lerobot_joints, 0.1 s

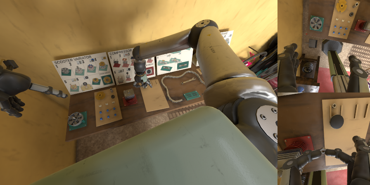R joints 95 34 -119 94 -66 1 -111, 538 -225 119, 0 -6 -100, -17 -98 6, 7, tips 0 -14 129, 23 79 145, 0 10 131, -23 82 144. L joints 152 45 -131 126 -73 37 -109, 415 249 421, 0 0 -100, 0 -100 0, 126, tips 0 76 145, 23 -74 147, 0 -74 147, -23 -74 147. Torso joints 866. Base. Head -23 57. Camera 120 -27 739, 50 -21 -84, -39 -92 0
{"right_j1.pos": 95.3, "right_j2.pos": 33.5, "right_j3.pos": -119.1, "right_j4.pos": 93.9, "right_j5.pos": -66.5, "right_j6.pos": 1.0, "right_j7.pos": -110.5, "right_grip.pos": 5, "right_thumb_x.pos": 0.0, "right_thumb_y.pos": -14.3, "right_thumb_z.pos": 129.0, "right_index_x.pos": 23.0, "right_index_y.pos": 78.7, "right_index_z.pos": 144.8, "right_middle_x.pos": 0.0, "right_middle_y.pos": 10.2, "right_middle_z.pos": 131.0, "right_ring_x.pos": -23.0, "right_ring_y.pos": 81.8, "right_ring_z.pos": 143.5, "left_j1.pos": 152.2, "left_j2.pos": 45.2, "left_j3.pos": -130.5, "left_j4.pos": 126.3, "left_j5.pos": -73.3, "left_j6.pos": 37.3, "left_j7.pos": -108.7, "left_grip.pos": 100, "left_thumb_x.pos": 0.0, "left_thumb_y.pos": 75.7, "left_thumb_z.pos": 144.9, "left_index_x.pos": 23.0, "left_index_y.pos": -74.0, "left_index_z.pos": 146.6, "left_middle_x.pos": 0.0, "left_middle_y.pos": -74.0, "left_middle_z.pos": 146.6, "left_ring_x.pos": -23.0, "left_ring_y.pos": -74.0, "left_ring_z.pos": 146.6, "t1.pos": 866.2, "forward.pos": 0.0, "left.pos": 0.0, "turn_left.pos": 0.0, "pan.pos": -22.9, "tilt.pos": 56.9}

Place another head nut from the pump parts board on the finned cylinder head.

{"right_j1.pos": 96.6, "right_j2.pos": 29.0, "right_j3.pos": -116.8, "right_j4.pos": 94.9, "right_j5.pos": -69.3, "right_j6.pos": 2.2, "right_j7.pos": -107.4, "right_grip.pos": 0, "right_thumb_x.pos": 0.0, "right_thumb_y.pos": -10.6, "right_thumb_z.pos": 127.2, "right_index_x.pos": 23.0, "right_index_y.pos": 78.3, "right_index_z.pos": 145.0, "right_middle_x.pos": 0.0, "right_middle_y.pos": 5.0, "right_middle_z.pos": 128.2, "right_ring_x.pos": -23.0, "right_ring_y.pos": 80.0, "right_ring_z.pos": 144.2, "left_j1.pos": 152.2, "left_j2.pos": 45.2, "left_j3.pos": -130.5, "left_j4.pos": 126.3, "left_j5.pos": -73.3, "left_j6.pos": 37.3, "left_j7.pos": -108.6, "left_grip.pos": 100, "left_thumb_x.pos": 0.0, "left_thumb_y.pos": 75.7, "left_thumb_z.pos": 144.9, "left_index_x.pos": 23.0, "left_index_y.pos": -74.0, "left_index_z.pos": 146.6, "left_middle_x.pos": 0.0, "left_middle_y.pos": -74.0, "left_middle_z.pos": 146.6, "left_ring_x.pos": -23.0, "left_ring_y.pos": -74.0, "left_ring_z.pos": 146.6, "t1.pos": 866.2, "forward.pos": 0.0, "left.pos": -0.1, "turn_left.pos": 0.0, "pan.pos": -22.8, "tilt.pos": 56.8}
